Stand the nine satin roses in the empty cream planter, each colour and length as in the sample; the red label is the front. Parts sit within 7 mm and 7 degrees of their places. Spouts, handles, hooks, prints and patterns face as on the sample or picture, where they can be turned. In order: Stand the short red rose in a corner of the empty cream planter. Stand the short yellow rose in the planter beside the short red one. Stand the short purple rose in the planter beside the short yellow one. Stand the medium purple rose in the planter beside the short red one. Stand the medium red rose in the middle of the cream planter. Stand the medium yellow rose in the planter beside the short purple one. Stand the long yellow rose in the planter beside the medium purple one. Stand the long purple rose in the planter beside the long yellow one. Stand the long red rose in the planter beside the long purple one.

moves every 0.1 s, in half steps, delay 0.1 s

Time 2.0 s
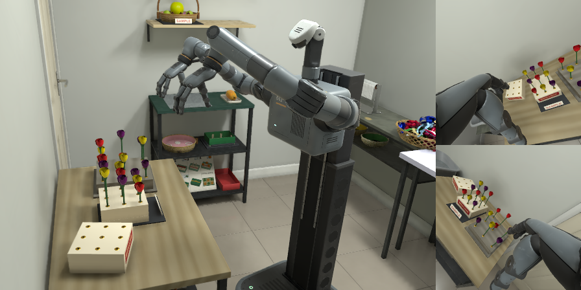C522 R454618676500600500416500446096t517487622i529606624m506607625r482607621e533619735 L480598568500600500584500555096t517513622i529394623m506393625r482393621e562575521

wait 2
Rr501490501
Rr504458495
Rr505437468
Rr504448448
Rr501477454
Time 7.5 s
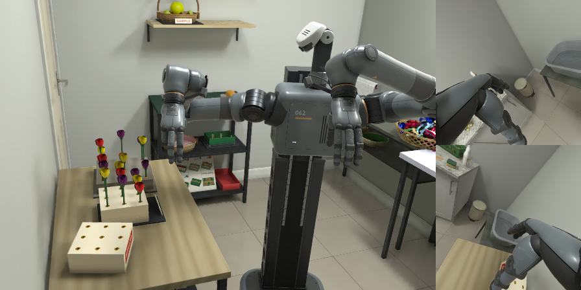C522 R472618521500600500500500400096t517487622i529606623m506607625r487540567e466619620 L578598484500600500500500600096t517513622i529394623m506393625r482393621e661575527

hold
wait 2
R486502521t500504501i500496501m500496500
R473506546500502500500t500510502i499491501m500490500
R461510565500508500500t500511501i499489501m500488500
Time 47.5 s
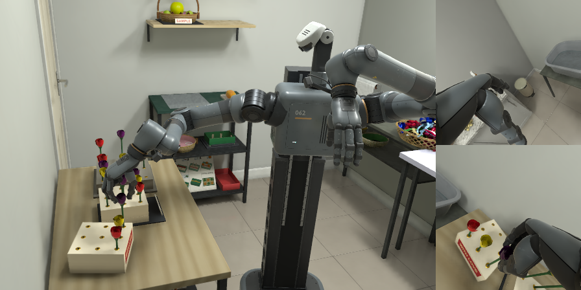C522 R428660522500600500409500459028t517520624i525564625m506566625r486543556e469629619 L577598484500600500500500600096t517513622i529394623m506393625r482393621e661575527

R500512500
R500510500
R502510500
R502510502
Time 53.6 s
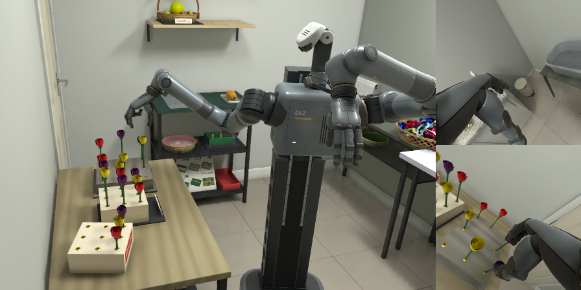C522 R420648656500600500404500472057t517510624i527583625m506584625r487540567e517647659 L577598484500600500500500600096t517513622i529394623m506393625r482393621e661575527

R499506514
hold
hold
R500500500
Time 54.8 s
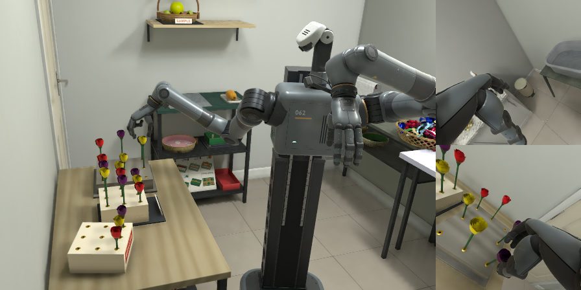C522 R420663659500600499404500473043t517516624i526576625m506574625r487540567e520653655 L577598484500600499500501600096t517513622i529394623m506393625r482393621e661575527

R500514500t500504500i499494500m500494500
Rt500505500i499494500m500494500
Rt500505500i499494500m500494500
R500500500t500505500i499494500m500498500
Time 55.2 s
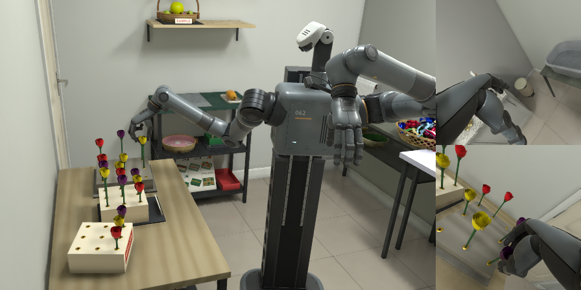C522 R420666659500600500404500473033t517520624i526569625m506568625r487540567e520655653 L578598484500600500500500600096t517513622i529394623m506393625r482393621e661575527

Rt500500499i499494500m500499499
Rt500503499i500498499m500496498
Rt500508499i500497499m500494498r500500499
Rt501513498i500496498m500493498r500500497
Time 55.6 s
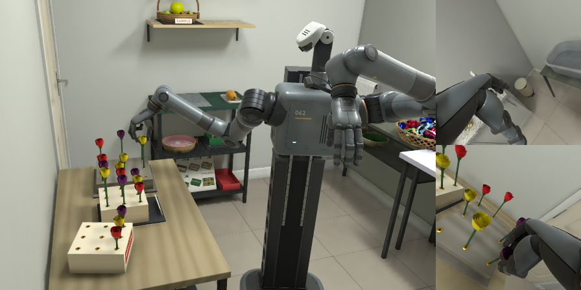C522 R420666659500600500404500473030t517520624i525565625m506567625r487540567e520655653 L577598484500600500500500600096t517513622i529394623m506393625r482393621e661575527

Rt501510499m500495499
Rr500500497
R500494500m500494498r500500497
R500472500t501510498r500500497
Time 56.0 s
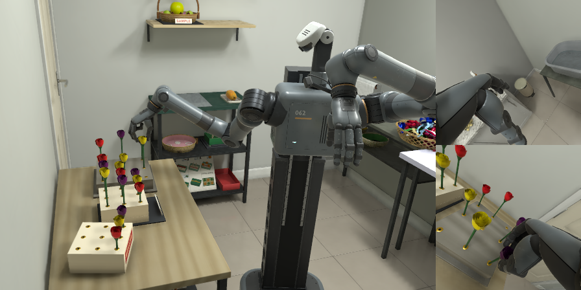C522 R420666659500600500404500473028t517521624i525565625m506567625r487540563e520655653 L577598484500600500500500600096t517513622i529394623m506393625r482393621e661575527

R500444500r500500497
R502418498r500500497
R502402498
R500396498t500511498r500501498
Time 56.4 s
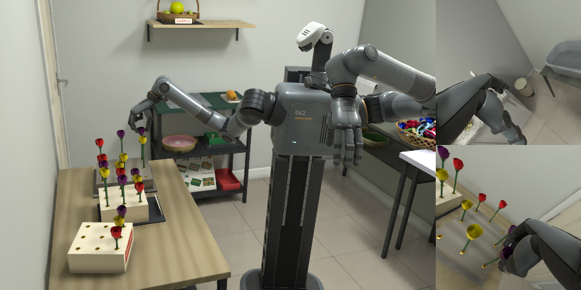C522 R420652659500600500404500473028t517521624i525565624m506566625r487540559e517651656 L577598484500600500500500600096t517513622i529394623m506393625r482393621e661575527

R500394498i500495499r500501498
R502392494m500493498
R503396488t501511498r500501499
R506406470
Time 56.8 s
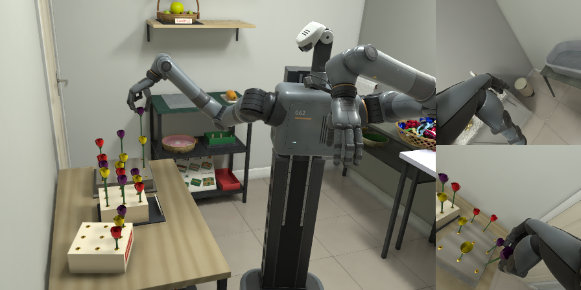C522 R420632659500600500404500473028t517521624i525565625m506566625r487541557e510640661 L577598484500600500500500600096t517513622i529394623m506393625r482393621e661575527

R507422450500498500500t501512498r500501499
R511446425
R515466407e473498486
R513482397500498500500
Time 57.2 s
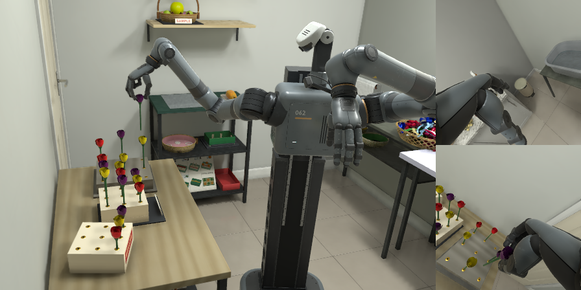C522 R422614646500600500404500473028t517521624i525565625m506566625r486542556e503632662 L578598484500600499500501600096t517513622i529394623m506393625r482393621e661575527

R513492395
R513500395500498500500
R511502395500496500500
R510504392
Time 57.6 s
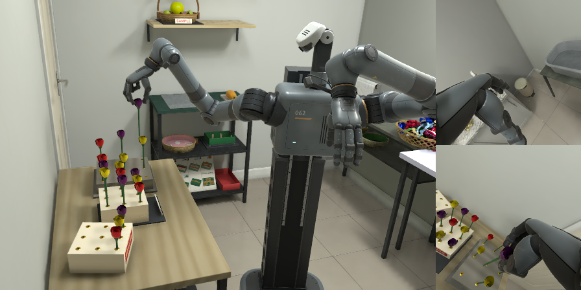C522 R424613622499600501404500471028t517521624i525565625m506566625r486542556e498633658 L578598484500600499500501600096t517513622i529394623m506393625r482393621e661575528

R508504392498496500500
R505504394498496500500
R503504394500496500500
R503504394500496500500
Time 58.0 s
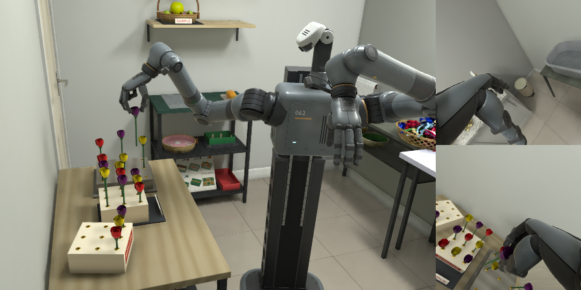C522 R426614599500600500405500469028t517521624i525565625m506566625r486542556e490631653 L577598484500600499500501600096t517513622i529394623m506393625r482393621e661575528

R501504394498496500500
R499504394498496500500
R499506394500496500500e458466463
R497506396500496500500
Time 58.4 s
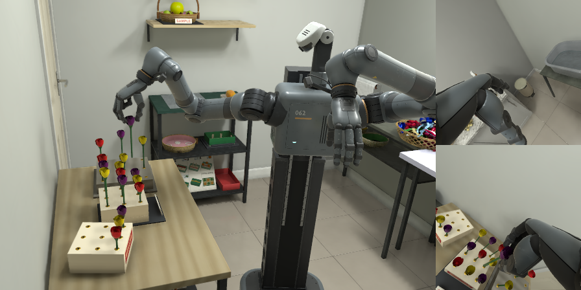C522 R426615575500600500406500466028t517521624i525565625m506566625r486542556e480627645 L577598484500600499500501600096t517513622i529394623m506393625r482393621e661575527

R495504395500496500500
R493504395498496502500
R491504395498496502500
R491504395498496500500e470452446
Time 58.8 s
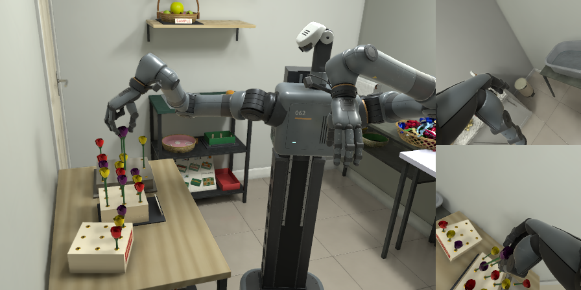C522 R424616552500600501407500463028t517521624i525565625m506566625r486542556e471618634 L577598484500600499500501600096t517513622i529394623m506393625r482393621e661575528

R489504395500496500500
R487504397
R485504395498498502500
R483506395
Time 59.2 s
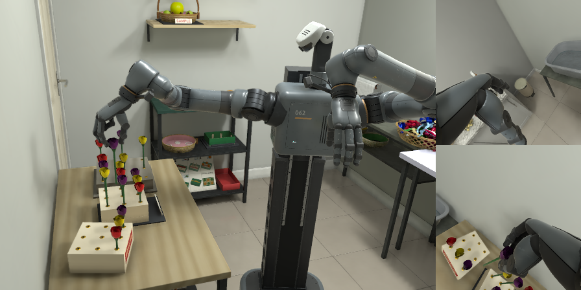C522 R422617528500600501408501461028t517521624i525565625m506566625r486542556e465607620 L577598484500600499500501600096t517513622i529394623m506393625r482393621e661575528

R481510396498496502500
R481516396
R481524402
R484538419
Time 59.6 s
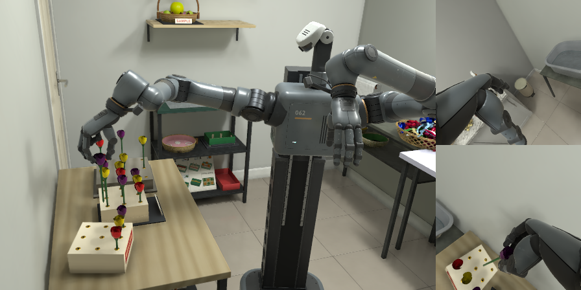C522 R418620505500600502409501459028t517521624i525565625m506566625r486542556e464593603 L577598484500600499500501600096t517513622i529394623m506393625r482393621e661575528

R486556437
R491580463
R495590486
R498580496
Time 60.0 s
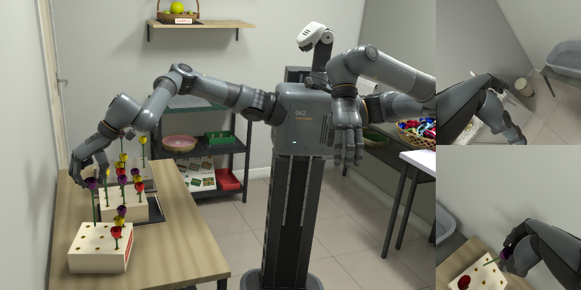C522 R415635494499600502409500459028t517521624i525565625m506566625r486542556e468581590 L578598484500600500500500600096t517513622i529394623m506393625r482393621e662575528

R498558500t502512498
R500530502
hold
hold
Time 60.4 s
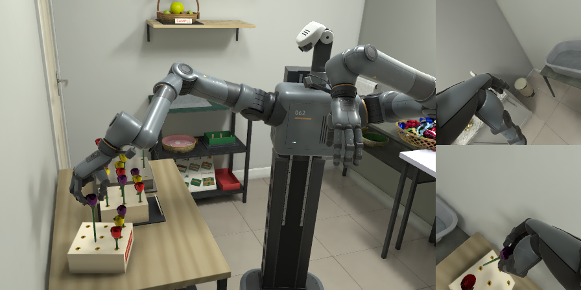C522 R415645493500600501409500459028t518521624i525565625m506566625r486542556e469580588 L577598484500600500500500600096t517513622i529394623m506393625r482393621e661575527

hold
R500500500
R500504498
R502510500502500500500
R502510500
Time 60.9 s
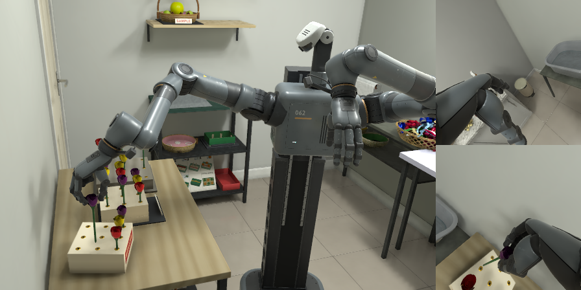C522 R415645493500600501409500459028t518521624i525565625m506566625r486542556e469580588 L577598484500600500500500600096t517513622i529394623m506393625r482393621e661575527

R502510500502500500500
R502510500
R502510500502500500500
R500510500
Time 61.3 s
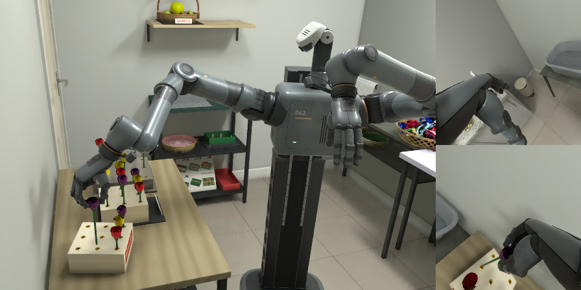C522 R415648493500600502409501459028t518521624i525565625m506566625r486542556e469580586 L577598484500600500500500600096t517513622i529394623m506393625r482393621e661575527

R500510500
R500510500
R502510500e505492492
R500510500e505492492
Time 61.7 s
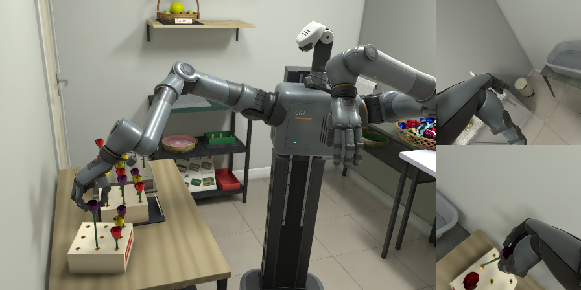C522 R415650493500600503409501459028t518521624i525565625m506566625r486542556e470579585 L577598484500600500500500600096t517513622i529394623m506393625r482393621e661575527

R500510500
R500512500t500512498
R500512500
R500512500
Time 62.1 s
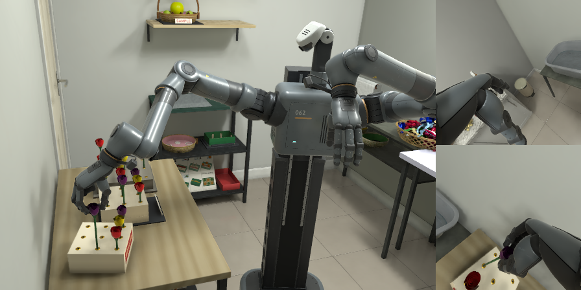C522 R415653493500600503409501459028t518521624i525565625m506566625r486542556e471578584 L577598484500600500500500600096t517513622i529394623m506393625r482393621e662575527

R502510500
R500510500
R500510500
R500510500e507494490
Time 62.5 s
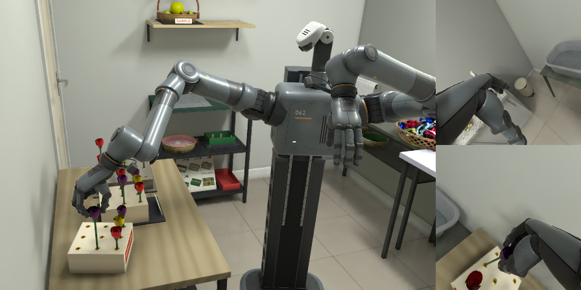C522 R415655493500600503409501459028t517521624i525565625m506566625r486542556e471578582 L577598484500600500500500600096t517513622i529394623m506393625r482393621e662575527

R502510500e507492490
R502510500e505494492
R500510500
R500510500
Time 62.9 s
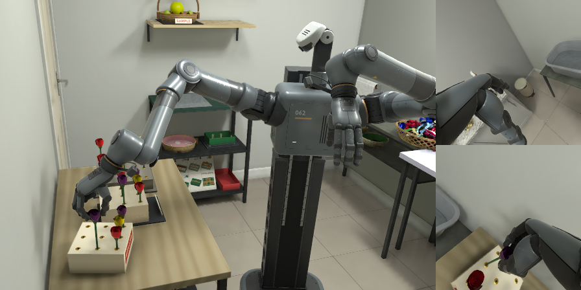C522 R416658493500600503409501459028t517521624i525565625m506566625r486542556e472576580 L577598484500600500500500600096t517513622i529394623m506393625r482393621e661575527

R500512500
R500512500
R500510500
R502510500
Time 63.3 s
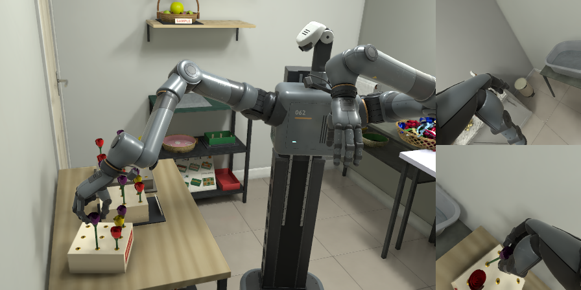C522 R415660493500600503409501459028t517521624i525565625m506566625r486542556e473576579 L577598484500600500500500600096t517513622i529394623m506393625r482393621e662575527

R502510500
hold
hold
hold
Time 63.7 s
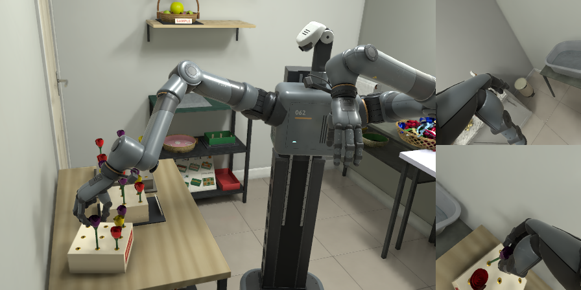C522 R415662493500600503409501459028t517521624i525565625m506566625r486542556e473577578 L577598484500600500500500600096t517513622i529394623m506393625r482393621e662575527

Rt500506499i500498499m500497499
Rt500499500i500501500m500501500
hold
Rt500498500i500502500m500502500
Rt500498500i500502500m500502500
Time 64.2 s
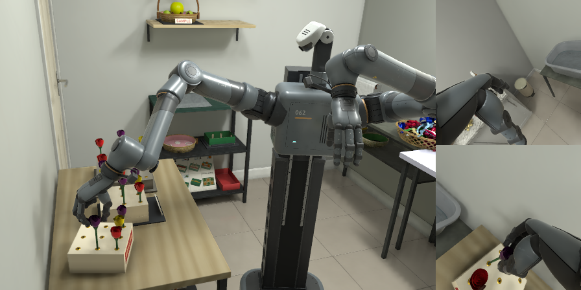C522 R415662493500600503409501459031t517520624i525567625m506568626r486542556e473577578 L577598484500600500500500600096t517513622i529394623m506393625r482393621e662575527

Rt500497500i500503500m500503500
Rt500493500i501510500m500510499r500499504
Rt500489500i501515500m500514499r500499505
Rt500492500r500499505
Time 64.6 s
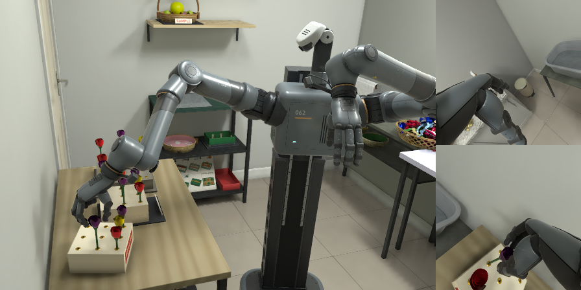C522 R415662493500600503409501459043t517515624i526574625m506575625r487542558e473577578 L577598484500600500500500600096t517513622i529394623m506393625r482393621e662575527

Rt500497500r500499506
Rr500499505
Rr500499504
R500490500
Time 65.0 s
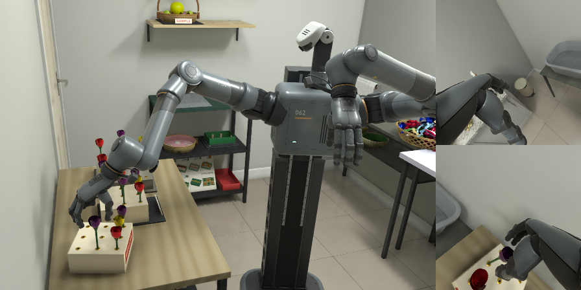C522 R415662493500600503409501459057t517510624i527583625m506583625r487540565e473577578 L577598484500600500500500600096t517513622i529394623m506393625r482393621e662575527

R500474500
R500452502
R500430504
R495428520
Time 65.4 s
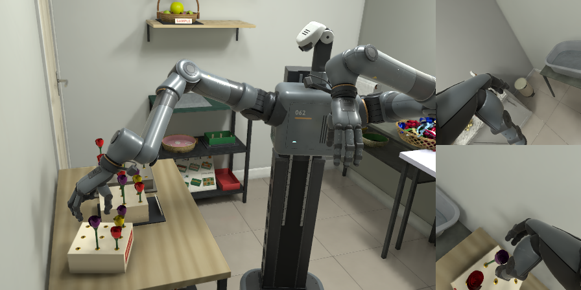C522 R415655493500600503409501459057t517510624i527583625m506584625r487540566e472576581 L577598484500600500500500600096t517513622i529394623m506393625r482393621e662575527

R489442539
R486466563e458602591
R480484585502500498500
R475492600502504498500
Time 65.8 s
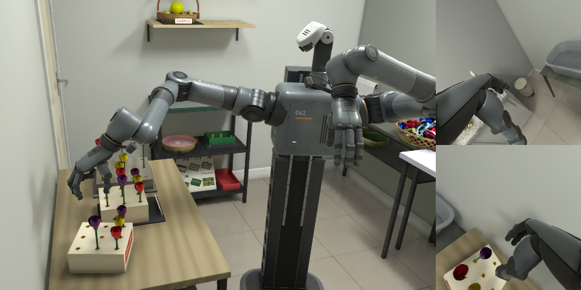C522 R413644503500600502409501459057t517510624i527583625m506584625r487540566e465589597 L578598484500600500500500600096t517513622i529394623m506393625r482393621e662575527

R477494603500504500500
R477496605500504500500e510556581
R477496605500504500500
R475496602500504500500
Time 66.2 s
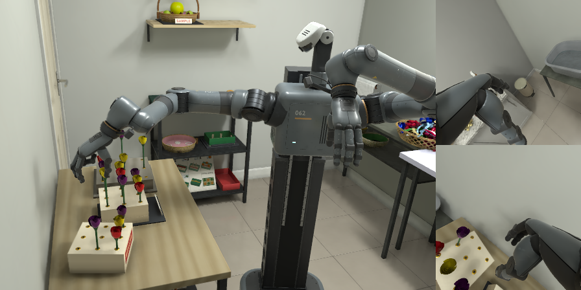C522 R408642525500600502408501461057t517510624i527583625m506584625r487540566e464608615 L578598484500600500500500600096t517513622i529394623m506393625r482393621e661575527

R475498602502506500500
R475498600502506500500e526542554
R475498601500506500500e529546548
R477498601500506498500
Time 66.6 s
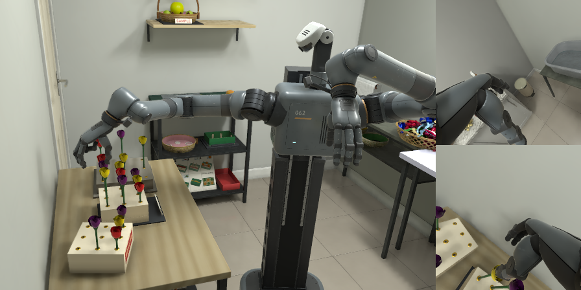C522 R403641548500600501406500465057t517510624i527583625m506584625r487540566e469618629 L577598484500600500500500600096t517513622i529394623m506393625r482393621e661575527

R477496601500506500500e529538538
R477496599500506500500e530542530
R477498599e528528530
R475498601500504500500e528512534
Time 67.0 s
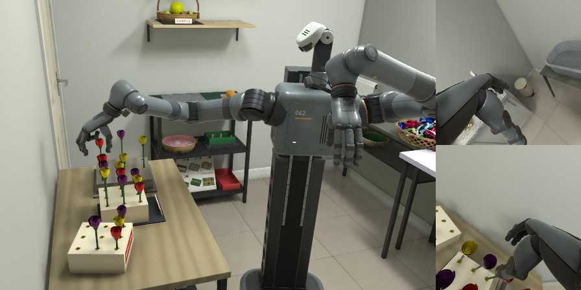C522 R398641570500600500405500469057t517510624i527583625m506584625r487540566e476627638 L577598484500600500500500600096t517513622i529394623m506393625r482393621e661575527

R475496600500504500500e525522522
R477496601500504500500e521528512
R477502599500504500500
R478508589
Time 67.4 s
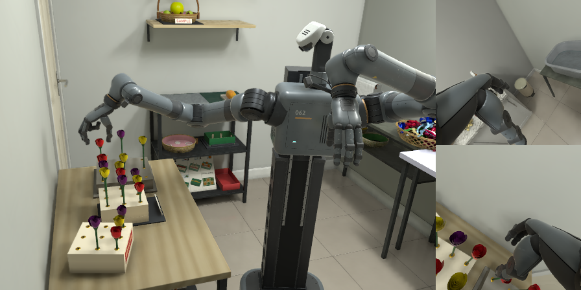C522 R392640592500600500404500472057t517510624i527583625m506584625r487540566e481632643 L578598484500600500500500600096t517513622i529394623m506393625r482393621e662575527

R481518575
R488530551
R494542524
R497538508
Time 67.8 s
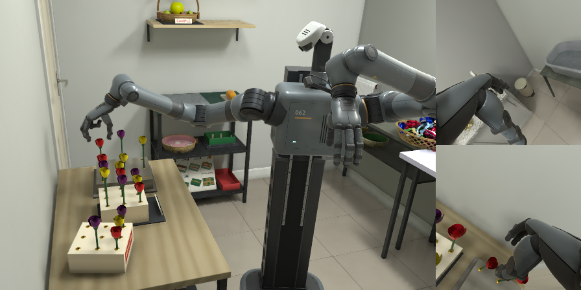C522 R389646606501600500404500472057t517510624i527583625m506584625r487540566e485634647 L577598484500600500500500600096t517513622i529394623m506393625r482393621e662575527

R500518500
hold
hold
hold
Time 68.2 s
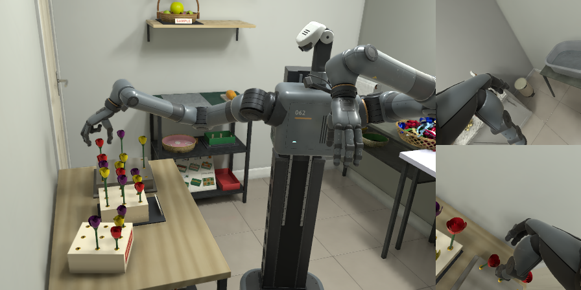C522 R389649607500600500404500472057t517510624i527583625m506584625r487540566e487636647 L577598484500600500500500600096t517513622i529394623m506393625r482393621e662575527

hold
R502524498t500503500i500497500m500497500
R502550498t500504500i500495500m500495500
R502562498m500495500
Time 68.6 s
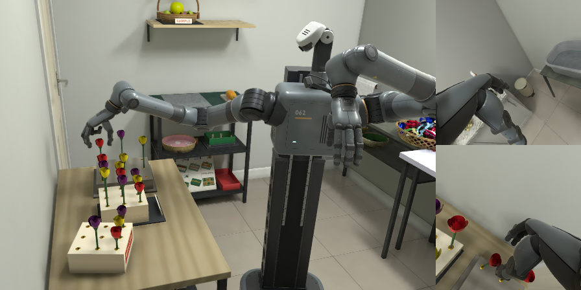C522 R389651606500600500404500472056t517510624i527583625m506583625r487540566e487637647 L578598484500600500500500600096t517513622i529394623m506393625r482393621e662575527

R502562500t500504500i500495500m500495500
R502548500t500504500i500495500m500495500
R502532500t500504500i500495500m500495500
R500516500t500504500i500495500m500495500
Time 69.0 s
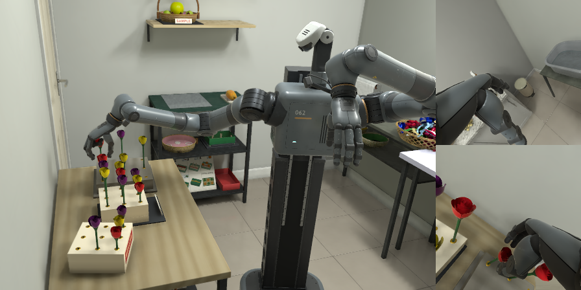C522 R390665606500600500404500472043t517516624i526575625m506576625r487540566e491642646 L577598484500600500500500600096t517513622i529394623m506393625r482393621e662575527

Rt500504500i500495500m500495500
R500498500500500502500t500505500i500495500m500495500
Rt500505500i500495500m500495500
Rt500505500i500495500m500495500
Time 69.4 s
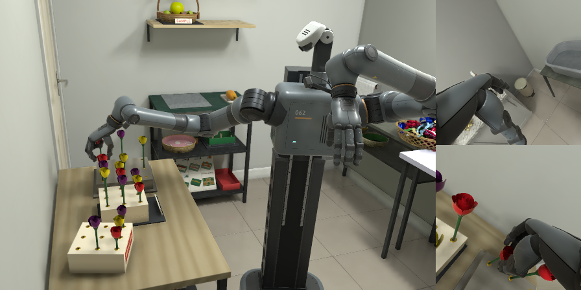C522 R390666606500600500404500472032t517521624i526569625m506569625r487540566e491643646 L577598484500600500500500600096t517513622i529394623m506393625r482393621e662575527

Rt500501500i499495500m500499500
Rt500505499i500499499m500499499
Rt500509498i500498499m500497499r500501498
Rt501512498i500497499m500496499r500500497
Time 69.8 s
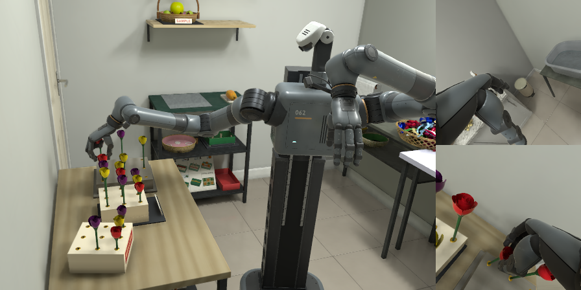C522 R390666606500600500404500472030t517521624i525567625m506568625r487540566e492643646 L577598484500600500500500600096t517513622i529394623m506393625r482393621e662575527

Rt501508498
R500496500m500496498r500500497
R500476500r500500497
R502450500
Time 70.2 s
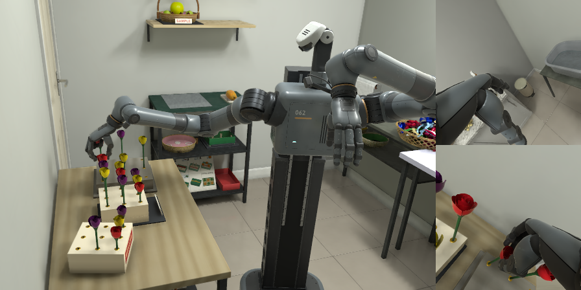C522 R389666606500600500404500472029t517523624i525568625m506568625r487540563e491643646 L577598484500600500500500600096t517513622i529394623m506393625r482393621e662575527

R502426500t500508499m500496499r500500497
R502412496e476460504
R501420484t500509499r500501497e474462500
R500440468i500496499
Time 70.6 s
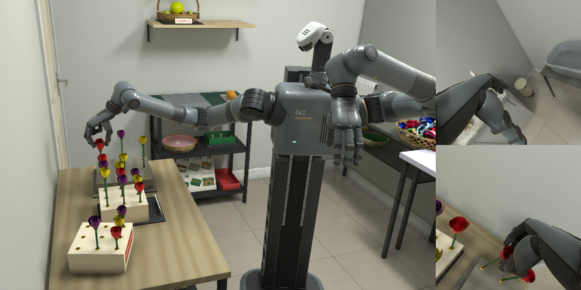C522 R390649605499600500404499472029t517523624i525568625m506568624r487540559e488637647 L577598484500600500500500600096t517513622i529394623m506393625r482393621e662575527

R498462438r500501498
R498478414500498500500t501509498m500495498r500501499
R501488400r500501499
R505490396500496500500
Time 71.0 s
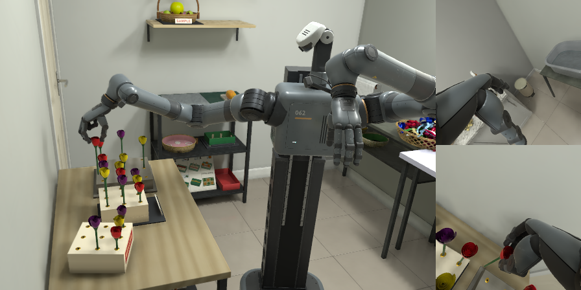C522 R389642593500600500404500472029t517523624i525568625m506568625r487542557e481632643 L577598484500600499500501600096t517513622i529394623m506393625r482393621e661575527

R509492396500494500500e469482462
R513494399t501510498i500495499r500501500
R517494401498496500500
R519492399498494500500
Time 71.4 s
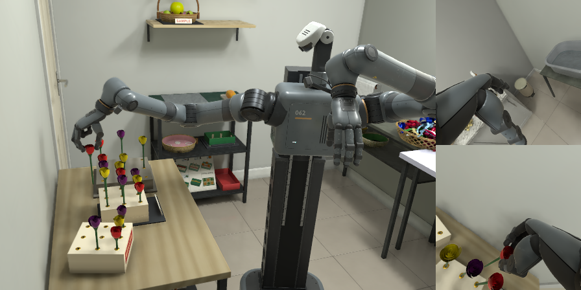C522 R391640568500600500405500469029t517523624i525567625m506568624r486543557e474629634 L578598484500600499500501600096t517513622i529394623m506393625r482393621e661575527

R523492399500492500500t502510498
R527492402500492500500e479480458
R531492404498494500500e479476458
R535492404498496500500e481476457
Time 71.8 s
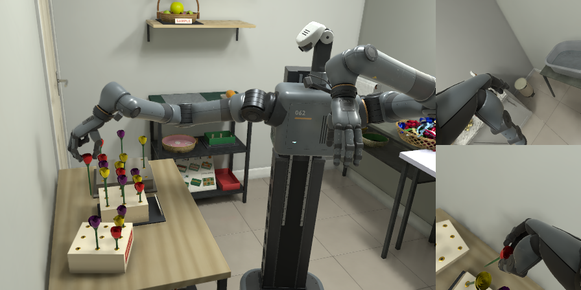C522 R397638545500600500407500464028t518523624i525568625m506568624r486543557e469625623 L577598484500600499500501600096t517513622i529394623m506393625r482393621e661575527

R541494405500494500500e483474455
R543494407
R544494409498496500500
R546498413
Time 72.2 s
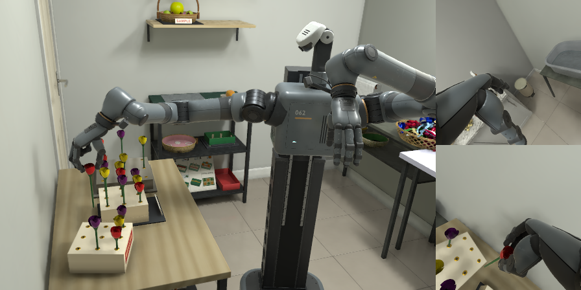C522 R405637524500600500408500461028t518523624i525568625m506568624r486543557e465619613 L577598484500600499500501600096t517513622i529394623m506393625r482393621e661575527

R543508425
R534518442
R520532465e499488490
R509542487500498500500e500502500
